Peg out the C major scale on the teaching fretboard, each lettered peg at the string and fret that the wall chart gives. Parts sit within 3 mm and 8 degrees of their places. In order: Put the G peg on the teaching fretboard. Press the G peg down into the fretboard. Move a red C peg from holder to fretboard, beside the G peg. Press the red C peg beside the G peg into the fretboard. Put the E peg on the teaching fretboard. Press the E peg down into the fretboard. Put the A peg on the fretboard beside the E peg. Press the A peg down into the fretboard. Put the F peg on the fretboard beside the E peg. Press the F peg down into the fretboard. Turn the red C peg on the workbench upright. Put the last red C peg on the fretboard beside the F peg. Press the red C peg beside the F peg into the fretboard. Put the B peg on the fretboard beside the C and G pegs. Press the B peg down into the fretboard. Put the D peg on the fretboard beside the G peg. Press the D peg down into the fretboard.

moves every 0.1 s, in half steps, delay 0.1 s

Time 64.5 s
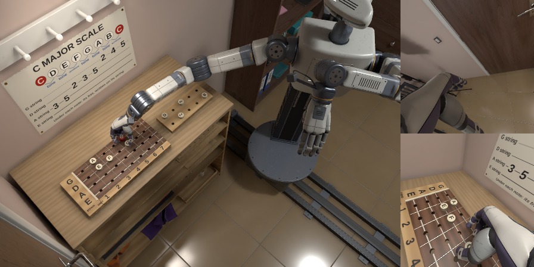C560 R421828432503593463401508513030t515516624i514578626m507543574r490540566l478539560e500796504 L584743389500600500522500597096t515512623i521394624m504394625r487393622l472396602e670720416

R567506599538476500500e519532583
R569506606538476500500e525532582
R569504609538476502500
R569504609537476504500
R569506609538476505500
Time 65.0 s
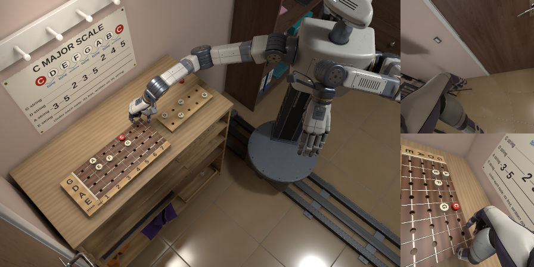C560 R438829459506600495400506494029t515516624i515577626m507543574r490540566l478539560e505803527 L584744388500600500522500597096t515512623i521394624m504394625r487393622l472396602e670720416

R567506605538476505500
R570508604539476508500
R572508609537476510500e558520585
R572506609536478511500e563512588
R573506610537478512500e576512589
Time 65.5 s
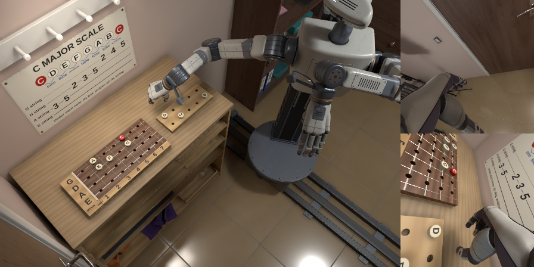C560 R456830488496596527403503475029t515516624i515577626m507543574r490540566l478539560e517811547 L584744388500600500522500597096t515512623i521394624m504394625r487393622l472396602e670720416

R573508607536478514500e590514585
R572510609536476514500e603510586
R570510607535476515500e626530572
R565516598529478516500e645552546
R559528584526482516500e650548529
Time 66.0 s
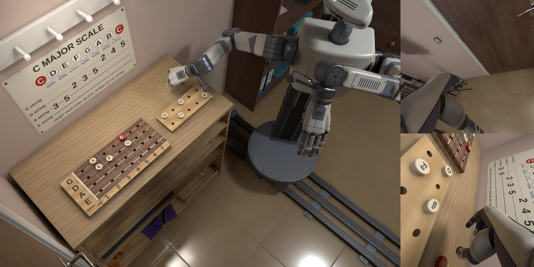C560 R473831516475582552410501456029t515516624i515577626m507543574r490540566l478539560e543815568 L584744388500600500522500597096t515512623i521394624m504394625r487393622l472396602e670720416

R542542560522486512500e628534514
R523550532516490509500e593530496
R508538510509494505500e553524489
Re521512495
R500504500
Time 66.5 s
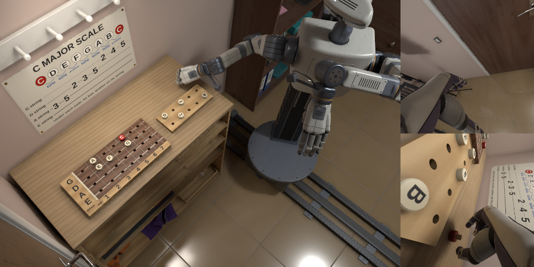C560 R481840527463571560415500447029t515516624i515577626m507543574r490540566l478539560e571825571 L584744388500600500522500597096t515512623i521394624m504394625r487393622l472396602e670720416

hold
hold
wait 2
R499500501
hold
hold
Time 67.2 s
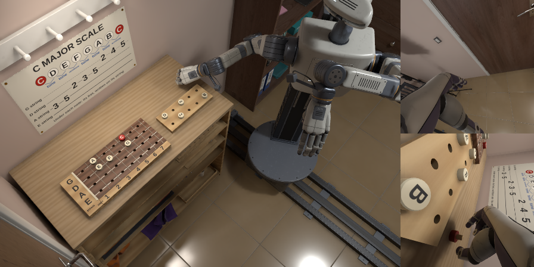C560 R480840527463571560415500447029t515516624i515577626m507543574r490540566l478539560e572825571 L584744388500600500522500597096t515512623i521394624m504394625r487393622l472396602e670720416

hold
R496512504t500505500i500494500
R493524507
R492530509t500505500i500494500
R492528509t500504500i500494500
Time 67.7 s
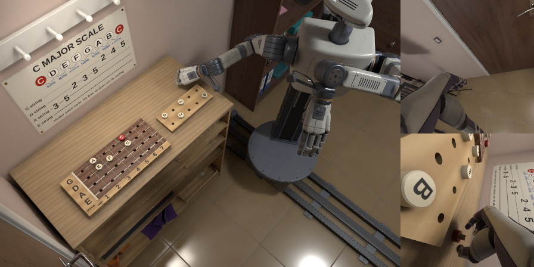C560 R480844529463571560415500447023t515520624i515572626m507543574r490540566l478539560e573825571 L584744388500600500522500597096t515512623i521394624m504394625r487393622l472396602e670720416

R496522507t500504500i500494500
R499514504t500504500i500494500
Rt500504500i500494500
Rt499504500i500494500
Rt500501500i500497499
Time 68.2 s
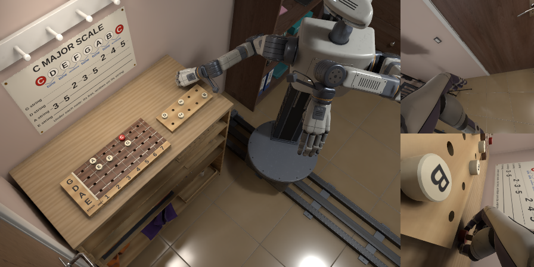C560 R479848530463571560415500447014t515525625i515565626m507543574r490540566l478539560e575826570 L584744388500600500522500597096t515512623i521394624m504394625r487393622l472396602e670720416

R499498499t500506499i501493498m500500499r500500498l501500499
R499492499t501511497i502490496m500500497r500500497l501500497
R500486500497500500500r500500497
R499484504478506494500t501513497i502489497m500500497r500500497l501500497
R498486509460512488500i501488497m500500497r500500497
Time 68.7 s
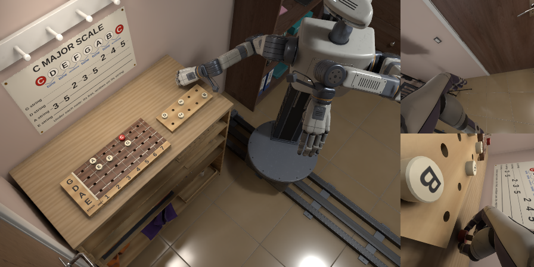C560 R479846530463572559415499447012t515526624i516563625m507543571r490540563l479539557e574825571 L584744388500600500522500597096t515512623i521394624m504394625r487393622l472396602e670720416

R496488510450514484500m500500497r500500497l501500498
R498492509447514484500m500500497r500500497l500500498
R496494507447514484500m500500497r500500497l500500498
R496496510448514485500m500500497l500501498
R496498510448514485500m500500497r499501498l500501498
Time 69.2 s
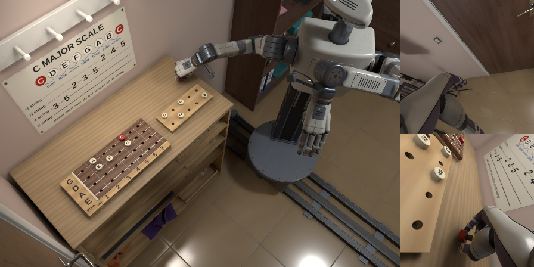C560 R478844531481595523408491461012t515526624i515563626m507544566r491540559l479539553e576826570 L584744388500600500522500597096t515512623i521394624m504394625r487393622l472396602e670720416

R498498511447514484500
R496498510447514484500m500501498l500501499
R496500510447514484500r500501499
R499502510448514485500
R499504510447514484500
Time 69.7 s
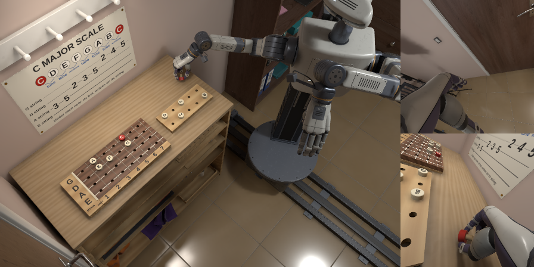C560 R478844532495597478403490478013t515526624i515563626m507545563r490541557l479541552e578828568 L584744388500600500522500597096t515512623i521394624m504394625r487393622l472396602e670720416

R499504510447514484500r500501499l500501499
R496504510447514484500
R499510510450514484500
R500516508451512485500
R500518506470508491500
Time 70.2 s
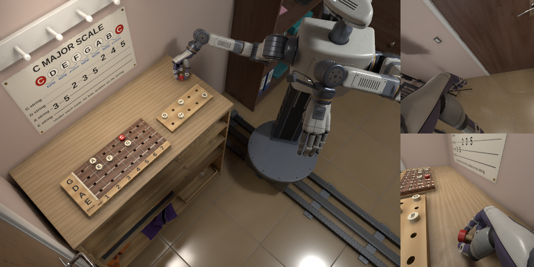C560 R478845533502577436400497494013t515526624i515563626m507545563r490542556l478542551e579833563 L584744388500600500522500597096t515512623i521394624m504394625r487393622l472396602e670720416

R499514501
R499508499
hold
hold
hold
R500498500500498500500t501506499i501494499r500501500
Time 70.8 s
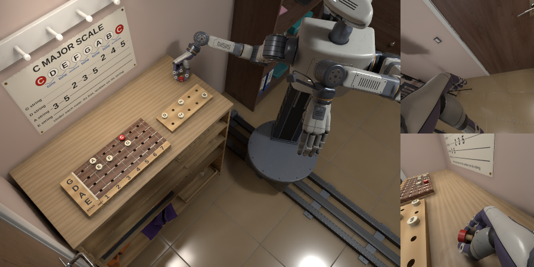C560 R478847533502571430400499497013t515526624i515563626m507545563r490542556l478542551e580835560 L584744388500600500522500597096t515512623i521394624m504394625r487393622l472396602e670720416

Rt499500500i500499500r500500499
Rt500498500i500502500r500499500
R500498500503502500500t500496500i500504500r500499500
R501494496524502500500t500490500i500513500m500500502r500499502l500499501
R502490491548500501500t500490500i500513500m500499505r500499504l500499503
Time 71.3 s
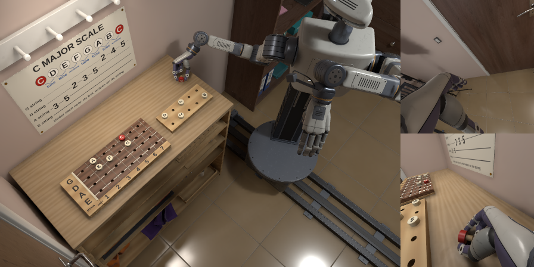C560 R478847533502572431400500497018t515522624i515567626m507545563r490541556l478542551e580835560 L584744388500600500522500597096t515512623i521394624m504394625r487393622l472396602e670720416

R501488487561500501500t500495500i500508499m500498507r500499507l501497504
R499492489562500503500m499499507l501498505
R499496489562500503500t500501500m499500506l500500504e471478523
R501498487561500501500t500501500r500500502l500500503
R499498486562500503500r500500502
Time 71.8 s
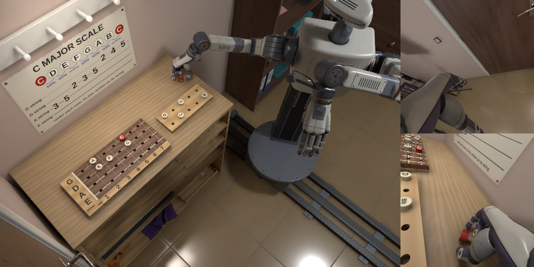C560 R478846532501598478400500497029t515516624i515577625m506543573r490540563l478539557e577828568 L584744388500600500522500597096t515512623i521394624m504394625r487393622l472396602e670720416

R501498487562500503500l500500502
R501500487562500503500r500500502
R499502489562500500500
R498502487564500501500
R498504487562500503500
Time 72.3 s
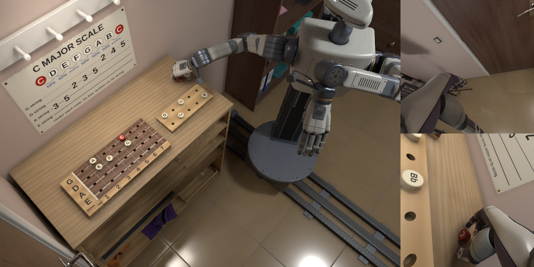C560 R478846530499594533400500496029t515516624i515577625m506543574r490540566l478539559e563823571 L584744388500600500522500597096t515512623i521394624m504394625r487393622l472396602e670720416

R499508489562500503500
R501512490558502502500e421470485
R501508493538500500500
R500502497516500501500
hold
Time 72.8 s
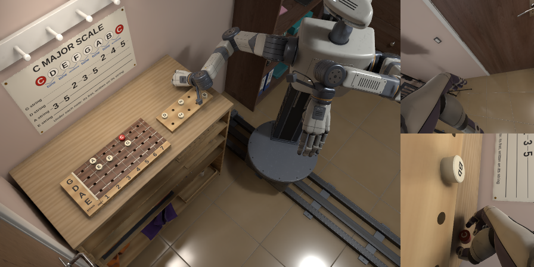C560 R478847529497571571400500496029t515516624i515577625m506543574r490540566l478539559e544816569 L584744388500600500522500597096t515512623i521394624m504394625r487393622l472396602e670720416

hold
R500500500499496499500t500505500i500496500
R497500500497492497500
R499500501t500505500i500496500e510504504
Rt500504500i500496500e511512497
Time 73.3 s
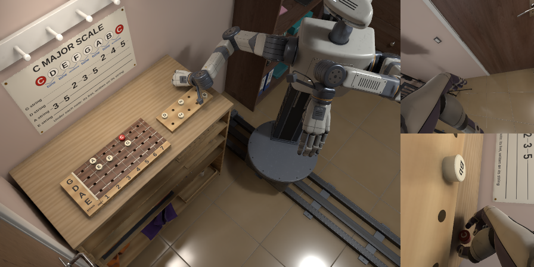C560 R478847529496571570400500493024t515520624i515574625m506543574r490540566l478539559e545815569 L584744388500600500522500597096t515512623i521394624m504394625r487393622l472396602e670720416

Rt500504500i500496500
Rt500504500i500496500
Rt500504500i500496500e506508497
Rt500505500i500496500e508514494
Rt500505500i500496500
